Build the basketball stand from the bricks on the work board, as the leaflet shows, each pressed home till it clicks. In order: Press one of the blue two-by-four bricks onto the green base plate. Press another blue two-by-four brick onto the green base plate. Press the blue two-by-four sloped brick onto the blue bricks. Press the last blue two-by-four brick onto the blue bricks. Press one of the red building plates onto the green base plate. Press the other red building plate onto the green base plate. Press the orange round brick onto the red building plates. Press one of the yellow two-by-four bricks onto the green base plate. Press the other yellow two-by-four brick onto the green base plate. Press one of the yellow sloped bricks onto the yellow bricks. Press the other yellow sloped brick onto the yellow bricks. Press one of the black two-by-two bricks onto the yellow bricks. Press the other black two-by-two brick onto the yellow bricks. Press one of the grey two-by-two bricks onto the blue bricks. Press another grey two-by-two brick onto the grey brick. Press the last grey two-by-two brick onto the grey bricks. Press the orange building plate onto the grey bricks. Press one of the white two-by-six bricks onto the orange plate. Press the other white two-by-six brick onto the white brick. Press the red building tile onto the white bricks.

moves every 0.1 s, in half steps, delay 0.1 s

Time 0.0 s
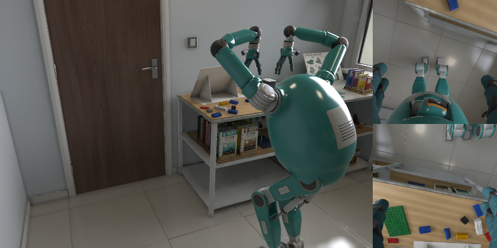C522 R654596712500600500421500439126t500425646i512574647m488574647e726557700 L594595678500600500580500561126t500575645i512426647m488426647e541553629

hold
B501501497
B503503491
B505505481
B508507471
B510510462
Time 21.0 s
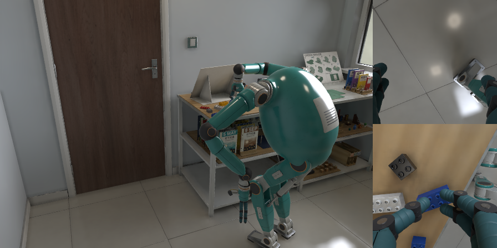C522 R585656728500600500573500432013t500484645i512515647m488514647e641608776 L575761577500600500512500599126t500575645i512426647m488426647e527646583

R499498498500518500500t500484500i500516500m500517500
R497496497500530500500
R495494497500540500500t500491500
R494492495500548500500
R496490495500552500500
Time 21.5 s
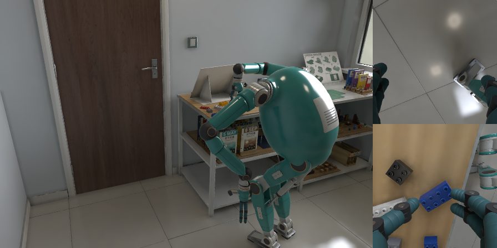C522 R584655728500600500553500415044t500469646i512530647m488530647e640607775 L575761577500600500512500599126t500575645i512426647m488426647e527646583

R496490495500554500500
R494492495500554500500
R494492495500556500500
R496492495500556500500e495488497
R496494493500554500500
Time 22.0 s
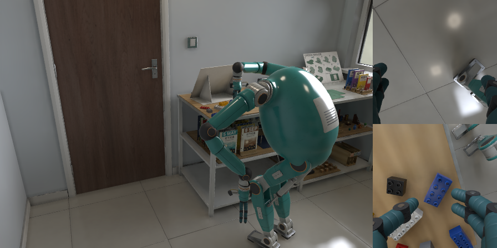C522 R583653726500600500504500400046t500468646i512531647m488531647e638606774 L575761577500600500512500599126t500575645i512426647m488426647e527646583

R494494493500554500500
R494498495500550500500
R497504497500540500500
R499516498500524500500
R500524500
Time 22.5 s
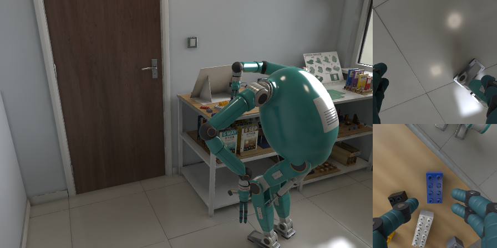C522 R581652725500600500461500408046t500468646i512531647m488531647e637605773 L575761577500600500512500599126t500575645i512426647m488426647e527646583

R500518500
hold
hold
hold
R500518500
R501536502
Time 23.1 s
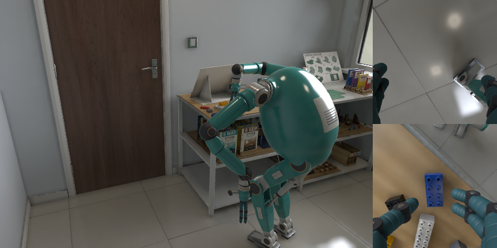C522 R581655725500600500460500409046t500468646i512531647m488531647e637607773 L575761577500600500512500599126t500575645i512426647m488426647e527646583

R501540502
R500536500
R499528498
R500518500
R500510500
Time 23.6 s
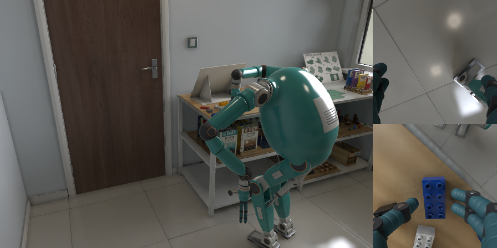C522 R581665725500600500460500408046t500468646i512531647m488531647e637612773 L575761577500600500512500599126t500575645i512426647m488426647e527646583

hold
R500500500
hold
Rt500504500i500495500m500495500
Rt500505500i500494500m500494500
Rt500505500i500494500m500494500
Rt500505500i500494500m500494500
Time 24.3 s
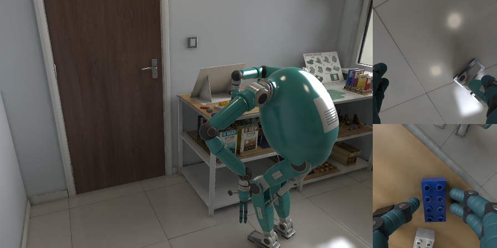C522 R581666725500600500460500409039t500471646i512527647m488528647e637613773 L575761577500600500512500599126t500575645i512426647m488426647e527646583

Rt500505500i500494500m500494500
Rt500505500i500494500m500494500
Rt500501500i500499500m500494500
Rt500511496i500491497m500492497
R501498502t500522491i500483493m500484493
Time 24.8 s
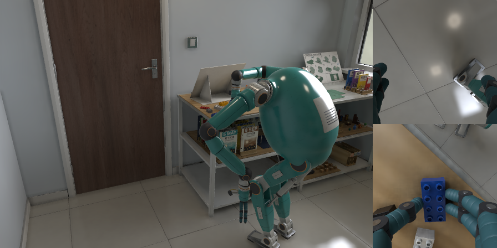C522 R581666725500600500460500409029t500476646i512522648m488521648e637613773 L575761577500600500512500599126t500575645i512426647m488426647e527646583

R501488502t500531485i500477490m500478490
R502474501501502502500t500529486
R512460513500512500500i500477491m500478491e513470509
R527454534500526500500
R551464560500542500500
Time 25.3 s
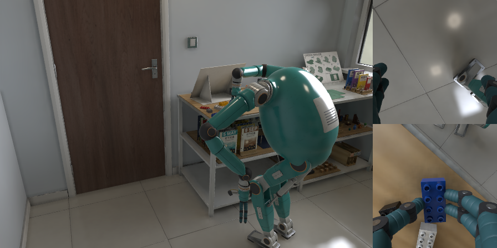C522 R583661727500600500456500410025t500478645i512520646m488520646e639609774 L575761577500600500512500599126t500575645i512426647m488426647e527646583

R573480582500556500500
R583492594500562500500
R582496592499562498500
R580498593499562498500e625476512
R580498593502562499500e621470501
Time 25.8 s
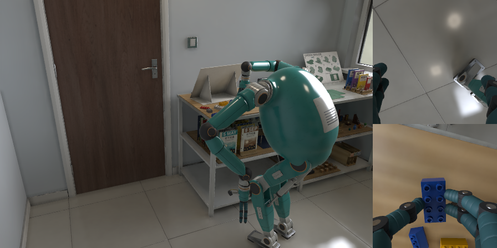C522 R602655748499600500418500443025t500478645i512520646m488520646e667604783 L575761577500600500512500599126t500575645i512426647m488426647e527646583

R583498594502562499500e616472490
R582500592499560498500e607470482
R582500592500562500500
R580498593502562499500
R582498592502562499500
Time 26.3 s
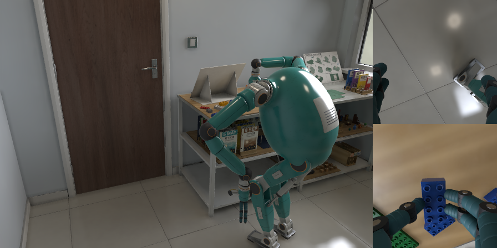C522 R624655773500600500400500499025t500478645i512520646m488520646e698596779 L575761577500600500512500599126t500575645i512426647m488426647e527646583

R583500594502562499500
R582502592502560499500
R580506591502560499500
R570514579502554499500
R556522562500544500500
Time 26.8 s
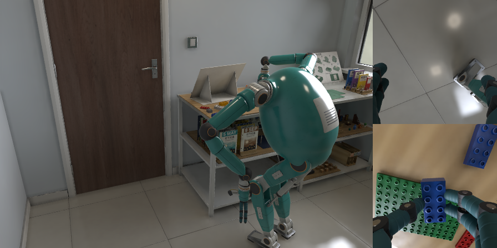C522 R647655798500600501416499554025t500478645i512520646m488520646e715589770 L575761577500600500512500599126t500575645i512426647m488426647e527646583

R534530536500528500500
R512532511502512499500
R501520502
hold
hold
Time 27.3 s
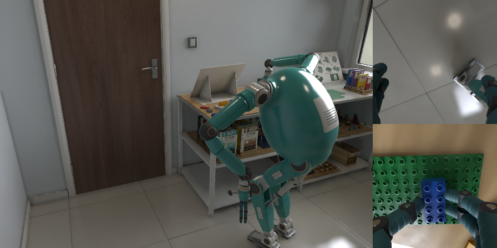C522 R655661807500600501431499572025t500478645i512520646m488520646e718590769 L575761577500600500512500599126t500575645i512426647m488426647e527646583

hold
R505506494501502504500
R510512491502502508500
R508512493500502506500
R503508497
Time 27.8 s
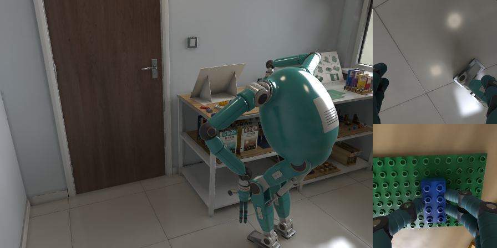C522 R656663806497600503432496573025t500478645i512520646m488520646e719588768 L575761577500600500512500599126t500575645i512426647m488426647e527646583

R500506500
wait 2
R500510500
R502514499499500502500
R502518499
R500524500
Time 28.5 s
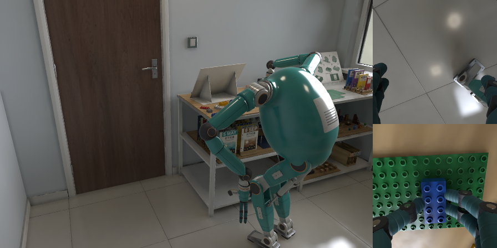C522 R656664806495600502432495573025t500478644i512520646m488520646e720588767 L575761577500600500512500599126t500575645i512426647m488426647e527646583

R500528500
R500530500
R502532499
R502536499
R501536498
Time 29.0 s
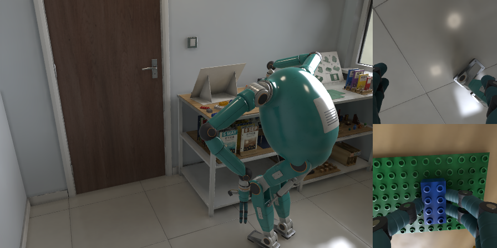C522 R656665806494600503432494573025t500478644i512520646m488520646e720588767 L575761576500600500512500599126t500575645i512426647m488426647e527646583

hold
hold
R502524499t500515496i500488497m500488497
R500514500t500499500i500499500m500499500
R500506500t500498500i500501500m500501500
R500500500t500498500i500502500m500502500
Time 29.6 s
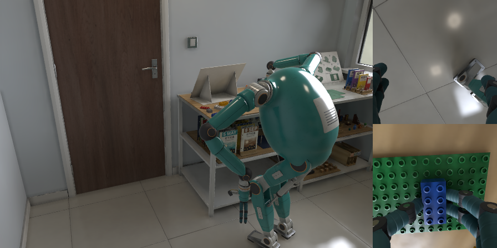C522 R656665806495600502432495573027t500477644i512521646m488521646e720588767 L575761576500600500512500599126t500575645i512426647m488426647e527646583

R500492500t500497500i500503500m500503500
R500484500500498500500t500492501i500510500m500509500
R499470498502494499500t500482501i500518500m500518500
R495460497502488499500t500479501i500521500m500521500
R479462494499470498500t500485501
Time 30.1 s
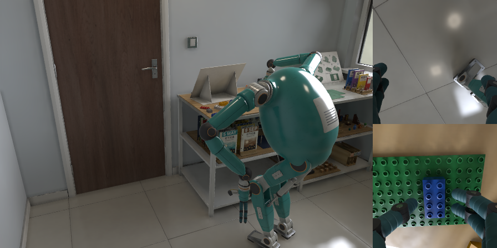C522 R656660806495600502430495571055t500463645i512535647m488534646e720587767 L574761577500600500512500599126t500575645i512426647m488426647e527646583

R465470488499454498500
R453476483501444498500
R450482480501440498500
R448486480501440498500e465512523
R448488480501438498500
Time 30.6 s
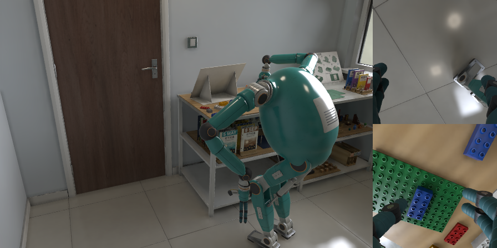C522 R645653801496600501405496531077t500452646i512546647m488546646e716590770 L575761577500600500512500599126t500575645i512426647m488426647e527646583

R446488479501440498500
R447490478499440498500
R446492479499440498500
R446494479499440498500
R446494479499440498500
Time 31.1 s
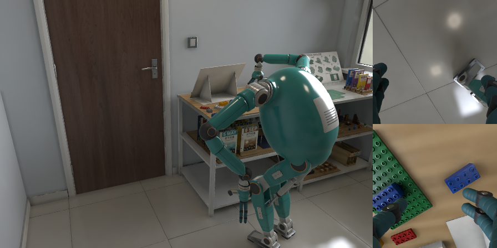C522 R630650796498600500404498474077t500452646i512546647m488546646e705594777 L575761577500600500512500599126t500575645i512426647m488426647e527646583

R448498480499442498500
R455508482499446498500
R466518485499454498500e469510509
R481526493500474500500
R493528498500490500500
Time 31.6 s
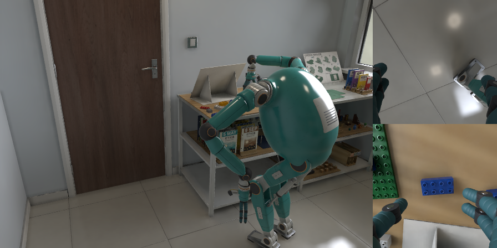C522 R619652791500600500428500431077t500452646i512546647m488546646e692599781 L575761577500600500512500599126t500575645i512426647m488426647e527646583

R500520500
hold
hold
hold
R503518495
R503534491
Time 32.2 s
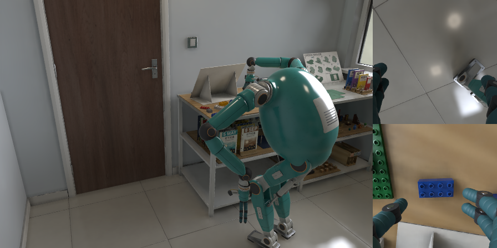C522 R618655791500600500429500430077t500452646i512546647m488546646e692600781 L574761577500600500512500599126t500575645i512426647m488426647e527646583

R502538493
R501536496501502502500
R499528498
R500520500500500500500
R500510500
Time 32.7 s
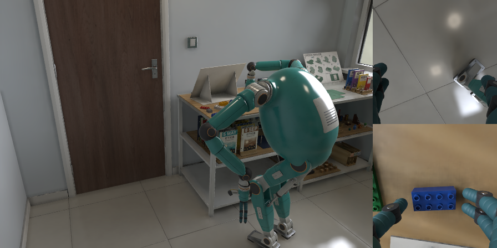C522 R619664790500600500428500430077t500452646i512546647m488546646e693603781 L575761577500600500512500599126t500575645i512426647m488426647e527646583

hold
hold
R501500502t500505500i500496500m500495501
Ri500495500
Ri500495500m500495500
R500498500t500504500i500495500m500495500
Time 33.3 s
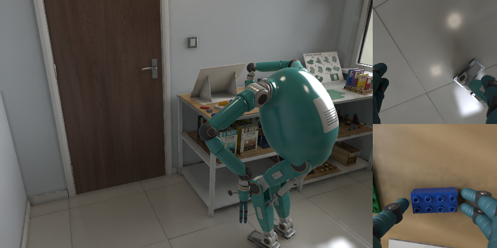C522 R619666790500600500428500430070t500456646i512544647m488543647e692604781 L575761577500600500512500599126t500575645i512426647m488426647e527646583

Rt500504500i500495500m500495500
Rt500505500i500495500m500495500
Rt500505500i500495500m500495500
Rt500501500i500499500m500499500
R500490500t500512498i500491499m500491499
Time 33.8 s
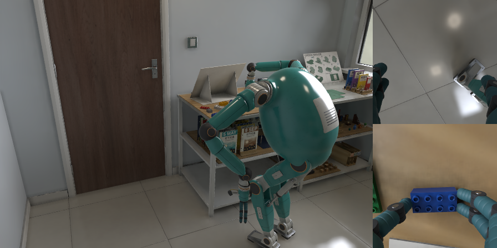C522 R619665790500600500428500430061t500460646i512538647m488537647e692604781 L575761577500600500512500599126t500575645i512426647m488426647e527646583

R502478499t500524495i500483497m500482497
R506464505t500532490i500476494m500475494
R514454512t500531491
R536460531t500532490i500474494m500474493
R561474549500502500500
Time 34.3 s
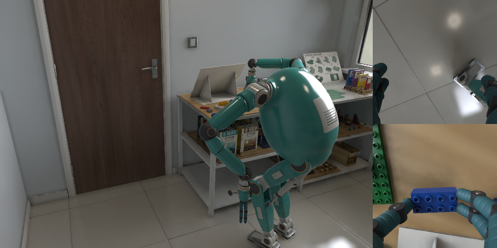C522 R621657792499600500429500430057t500462645i512537646m488537647e694601781 L575761577500600500512500599126t500575645i512426647m488426647e527646583

R572486558501502502500
R574490559502502501500e552472478
R574498557e547472477
R571504556501502502500
R560516547
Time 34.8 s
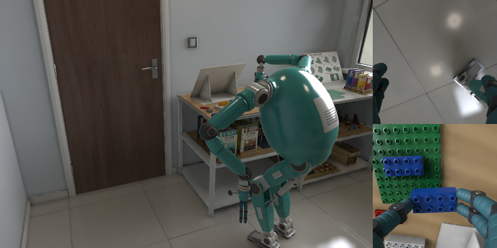C522 R641654807498600501427499431057t500462645i512537646m488537647e708594775 L575761577500600500512500599126t500575645i512426647m488426647e527646583

R546524536
R525528520502500499500
R506526505
R500516500
hold
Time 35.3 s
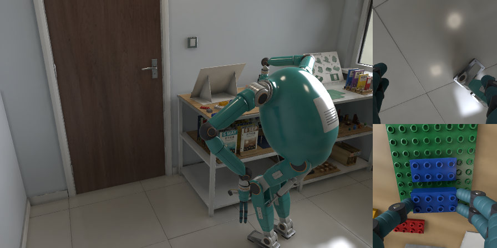C522 R649660814498600502427499432057t500462645i512537646m488537647e712593773 L575761577500600500512500599126t500575645i512426647m488426647e527646583

hold
hold
R505504494498500499500
R507510489
R508510491498500499500
R507506494498500499500
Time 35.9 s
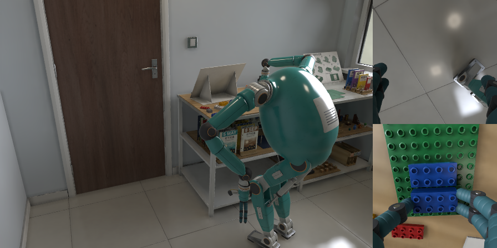C522 R650662812498600501427499432057t500462645i512537646m488537647e713593773 L575761577500600500512500599126t500575645i512426647m488426647e527646583

R503506497
R502508499
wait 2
R500506500
R500512500
R500516500
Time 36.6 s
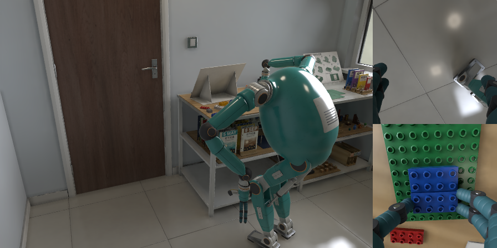C522 R651663812499600500427499432057t500463645i512537646m488537647e713594773 L575761577500600500512500599126t500575645i512426647m488426647e527646583

R500520500
R500526500
R500530500
R500530500
R502534499
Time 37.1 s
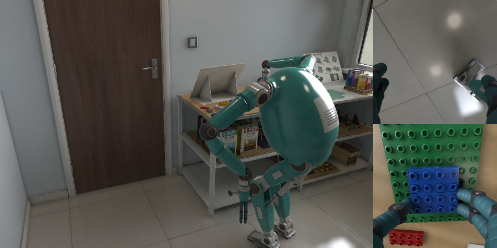C522 R651664812498600500427499432057t500462645i512537646m488536646e713594773 L575761576500600500512500599126t500575645i512426647m488426647e527646583

hold
hold
hold
R500518500t500517497i500487498m500487498
R500508500t500501500i500499500m500499500
R500500500t500499500i500501500m500501500
